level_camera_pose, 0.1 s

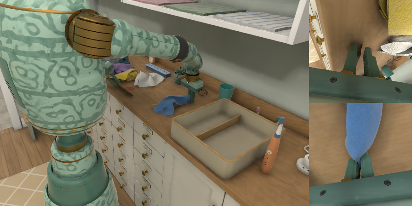R 206 586 1076, 7 100 5, -58 0 81, 4. L -196 576 1234, 68 73 -1, 65 -59 48, 14. Base. Camera 600, 2 49 87, 100 -3 0
R552646519507600505442500581004 L451644559568573499565441548014 B500500500

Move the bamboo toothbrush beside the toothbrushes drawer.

L451644558568573499565440547022
